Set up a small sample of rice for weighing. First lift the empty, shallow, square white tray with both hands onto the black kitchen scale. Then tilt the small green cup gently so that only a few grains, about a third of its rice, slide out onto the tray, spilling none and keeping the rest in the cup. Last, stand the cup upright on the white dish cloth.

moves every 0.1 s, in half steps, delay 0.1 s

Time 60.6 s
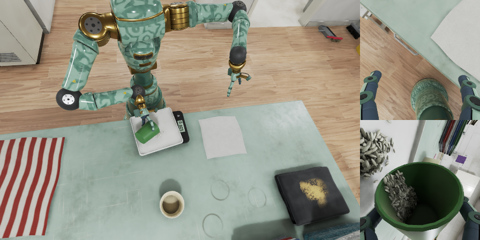C563 R488675324535532412545412486058t500465596i500534597e414650343 L584662376526594476433500426083t500550596i500451597e578618449

hold
hold
R497498499503500496500
R495496498509500491500
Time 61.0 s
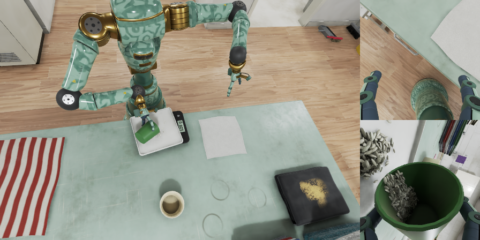C563 R488675324535532412545412486058t500465596i500534597e414650343 L584662376526594476433500426083t500550596i500451597e578618449

R494494497515500485500
R493494495521500480500
R490492494525500478500
R490490494526500477500
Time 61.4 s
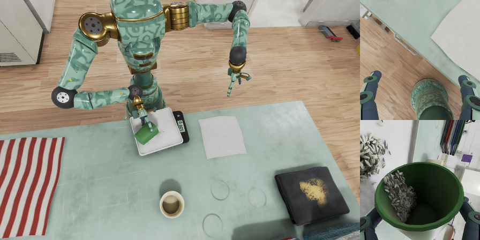C563 R487674322540539417532409472058t500465596i500534597e409648344 L584662376526594476433500426083t500550596i500451597e578618449

R493488495526500477500e474480502
R494486497526500477500e476476501
R494486497525500475500
R494488497525500475500
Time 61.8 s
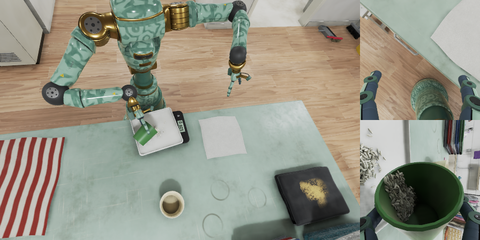C563 R486672321548547426516413454058t500465596i500534597e403644345 L584662376526594476433500426083t500550596i500451597e578618449

R494488497526500477500
R494486497526498477500
R494486497526498477500
R495488498526500477500
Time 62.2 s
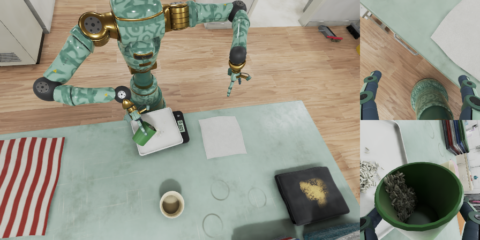C563 R485669320557552437501422437058t500465596i500534597e398641347 L583662376526594476433500426083t500550596i500451597e578618449

R497488499525500475500
R497488499525500475500
R502488499528500476500
R509490500526500477500
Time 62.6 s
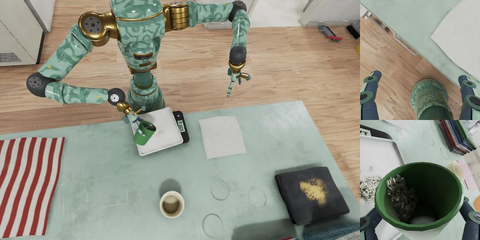C563 R486667320567552448488438422058t500465596i500534597e394638349 L583662376526594476433500426083t500550596i500451597e578618449

R523492501526500477500
R539496505526500477500e526508484
R558498508523500479500
R575502510520500483500
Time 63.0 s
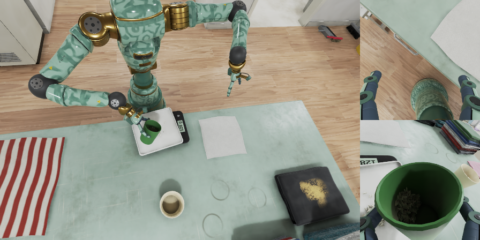C563 R494666321576549457479457412058t500465596i500534597e399641346 L583662376526594476433500426083t500550596i500451597e578618449

R583506513515500485500
R586506513512500489500
R583506513511500490500e582530484
R583508513511500490500e582524488
